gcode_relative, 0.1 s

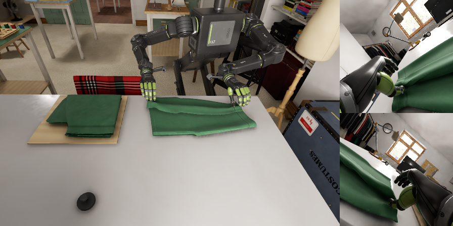R 397 -493 48, 67 -7 -74, 74 -7 67, 50, tips 15 14 124, 21 79 125, 4 79 125, -12 80 122, -28 82 109. L 539 -95 45, 68 -1 -74, -74 3 -68, 50, tips 15 -14 125, 21 -79 125, 4 -79 125, -12 -80 121, -27 -82 109. Base. Camera 1149 -636 618, -72 23 -66, 27 96 3

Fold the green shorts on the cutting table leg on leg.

T1 G91 G1 X-0.6 Y0.4 Z3.7 A0.3 B0.4 C0.0 S63.9
T1 M100 (thumb) -0.2 -11.3 -0.5
T1 M100 (index) 0.0 12.1 0.0
T1 M100 (middle) 0.0 11.9 0.0
T1 M100 (ring) 0.0 11.9 0.0
T1 M100 (little) -0.1 9.9 -1.0
T2 G91 G1 X-0.6 Y0.3 Z3.0 A0.0 B1.1 C0.0 S64.1
T2 M100 (thumb) 0.2 11.3 -0.2
T2 M100 (index) -0.1 -11.4 -0.1
T2 M100 (middle) 0.0 -12.2 0.0
T2 M100 (ring) 0.0 -11.9 0.0
T2 M100 (little) -0.1 -10.8 -1.0
